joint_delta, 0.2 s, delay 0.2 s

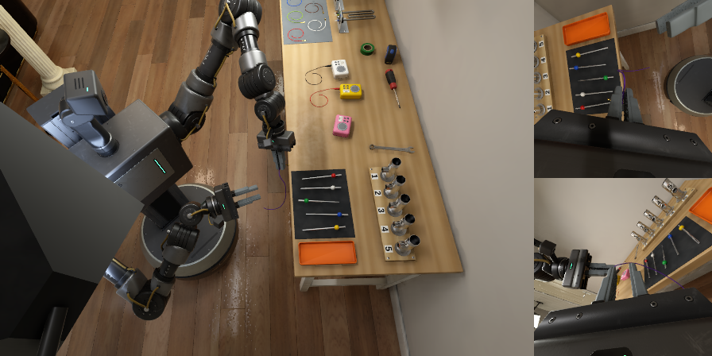R joints 59 -1 -69 119 -10 -53 108, 435 229 175, 46 89 -1, 60 -32 -74, 23. L joints 0 132 12 132 -37 21 90, 428 354 177, 41 -25 -88, -87 -40 -29, 6. Torso joints 535. Camera 766 16 1063, -34 28 -90, 72 69 -6

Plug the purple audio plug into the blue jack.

R503448498445525474527500 L416534586496570415923494
